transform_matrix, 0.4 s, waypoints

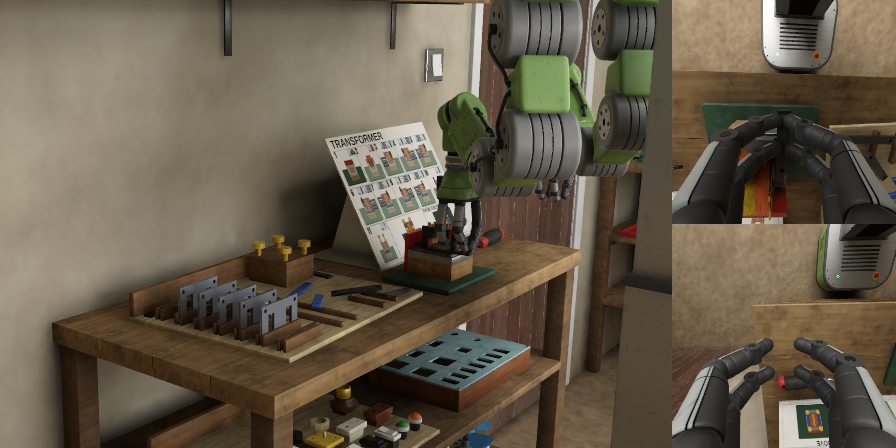R 333 -497 135, 0 0 -100, 0 100 0, 22, tips 18 -19 146, 18 19 147, -18 19 147, -18 -19 146. L 351 -101 86, -4 3 -100, -1 100 3, 1, tips 18 6 145, 18 -10 145, -18 -10 145, -18 9 145. Base. Camera -526 1487 536, 58 -78 -22, -80 -60 2
right matrix: -1.000 -0.005 0.002 0.333 -0.005 1.000 0.002 -0.497 -0.002 0.002 -1.000 0.135; gripper: 0.022; thumb: 0.018 -0.019 0.146; index: 0.018 0.019 0.147; middle: -0.018 0.019 0.147; ring: -0.018 -0.019 0.146
left matrix: -0.999 -0.009 -0.040 0.351 -0.010 0.999 0.032 -0.101 0.039 0.032 -0.999 0.086; gripper: 0.001; thumb: 0.018 0.006 0.145; index: 0.018 -0.010 0.145; middle: -0.018 -0.010 0.145; ring: -0.018 0.009 0.145
base: 0.000 0.000 0.000

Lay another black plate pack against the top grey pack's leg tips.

right matrix: -1.000 -0.005 -0.001 0.333 -0.005 1.000 0.007 -0.497 0.001 0.007 -1.000 0.136
left matrix: -0.999 -0.009 -0.039 0.351 -0.010 0.999 0.032 -0.101 0.039 0.032 -0.999 0.086; gripper: 0.021; thumb: 0.018 0.018 0.147; index: 0.018 -0.019 0.147; middle: -0.018 -0.019 0.147; ring: -0.018 0.018 0.147
base: 0.000 -0.001 0.000
